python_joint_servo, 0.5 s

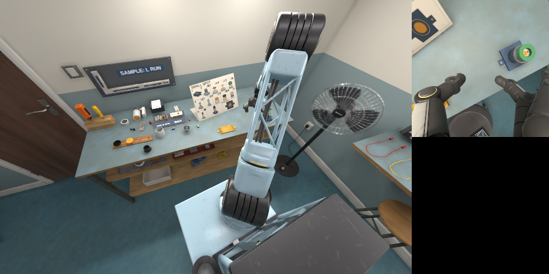R joints 44 37 -1 104 2 18 81, 595 -527 127, 24 -24 -94, -62 -79 4, 65, tips 0 -45 176, 30 124 157, 0 43 178, -30 122 159. Torso joints 563. Base. Camera 7 170 857, 55 -27 -79, -44 -90 0
arm.servo_j([0.760, 0.654, -0.023, 1.822, 0.036, 0.318, 1.420])
arm.gripper.move(0.065)
arm.move_thumb(0.000, -0.045, 0.176)
arm.move_index(0.030, 0.124, 0.157)
arm.move_middle(0.000, 0.043, 0.178)
arm.move_ring(-0.030, 0.122, 0.159)
torso.move(0.563)
base.move(0.000, 0.000, 0.000)

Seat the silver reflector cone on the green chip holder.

arm.servo_j([0.550, 0.562, -0.069, 2.043, 0.066, 0.117, 1.503])
arm.move_thumb(0.000, -0.045, 0.175)
arm.move_ring(-0.030, 0.125, 0.156)
